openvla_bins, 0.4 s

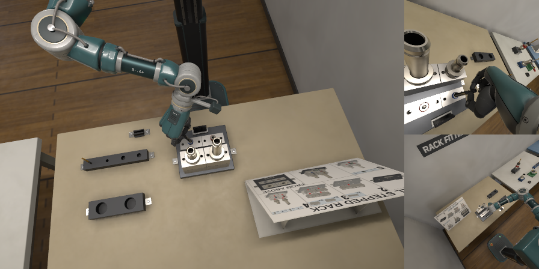R -65 4 795, 11 31 95, -58 79 -19, 1, tips 18 34 106, 20 55 108, 6 45 63, -10 43 55, -22 42 51. Base. Camera 869, -5 -37 -93

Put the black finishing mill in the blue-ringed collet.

133 129 130 127 108 135 0 128 128 128 128 128 128 128 128 128 128 128 128 128 128 128 128 128 128
